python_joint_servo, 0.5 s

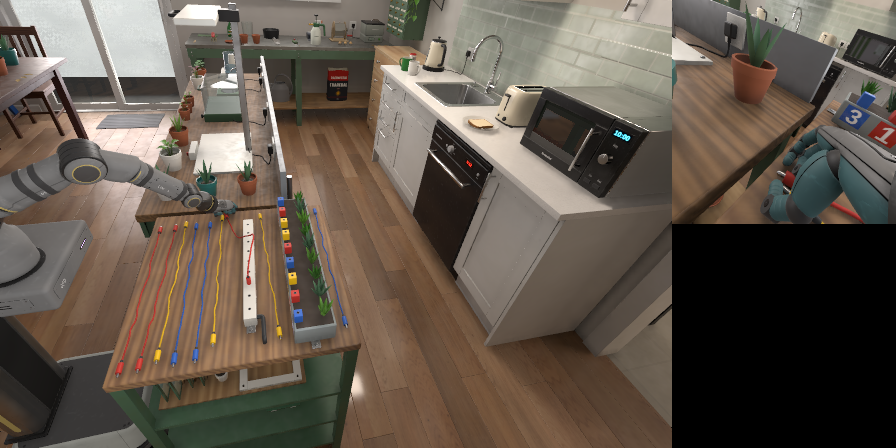R joints -13 63 18 79 -4 -1 17, 571 310 800, -8 40 -91, 98 19 0, 12, tips 15 22 90, 14 57 92, 5 37 62. Torso joints 565. Base. Camera 696 -763 1595, 22 75 -63, 97 -24 6
arm.servo_j([-0.224, 1.094, 0.317, 1.382, -0.066, -0.021, 0.290])
arm.gripper.move(0.012)
arm.move_thumb(0.015, 0.022, 0.090)
arm.move_index(0.014, 0.057, 0.092)
arm.move_middle(0.005, 0.037, 0.062)
torso.move(0.565)
base.move(0.000, 0.000, 0.000)

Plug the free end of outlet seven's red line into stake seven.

arm.servo_j([-0.129, 1.092, 0.374, 1.419, -0.109, -0.028, 0.253])
arm.gripper.move(0.013)
arm.move_index(0.014, 0.057, 0.091)
arm.move_middle(0.005, 0.037, 0.063)
